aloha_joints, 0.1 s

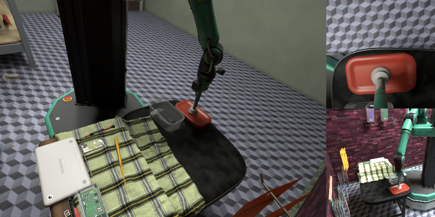R joints -71 76 28 46 1 30 -55, 216 458 484, -1 -1 -100, 82 57 -1, 40. Torso joints 607. Camera 825 207 1014, -75 14 -65, 6 99 14
[-1.238, 1.326, 0.491, 0.803, 0.015, 0.530, -0.954, 1.00, 0.607]

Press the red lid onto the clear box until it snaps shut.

[-1.237, 1.380, 0.474, 0.764, 0.015, 0.526, -0.954, 1.00, 0.607]
